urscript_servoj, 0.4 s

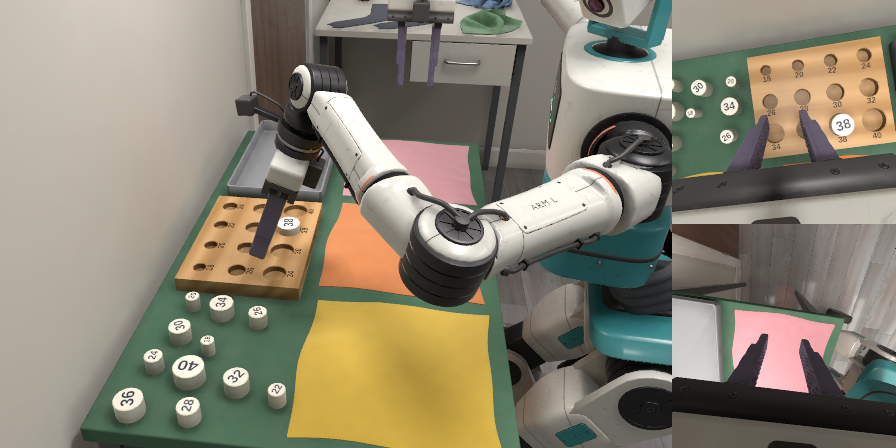R joints 122 53 -98 104 -63 99 -48, 414 -236 998, -1 9 -100, -98 -18 0, 50. L joints 91 55 -75 103 -103 94 56, 538 293 921, 33 6 -94, 17 -98 0, 48. Torso joints 255. Base. Camera 200 1015 1468, 25 -80 -55, -95 -30 0
servoj([2.1334, 0.9258, -1.7190, 1.8118, -1.1038, 1.7210, -0.8329]) # right
rq_move(155) # right
servoj([1.5847, 0.9533, -1.3175, 1.7910, -1.7954, 1.6383, 0.9752]) # left
rq_move(160) # left
set_torso([0.255])
set_base([0.000, 0.000, 0.0000])

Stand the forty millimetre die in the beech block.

servoj([1.5579, 1.1193, -1.2850, 1.6926, -1.7759, 1.5878, 0.7182]) # left
set_base([0.000, 0.000, 0.0004])
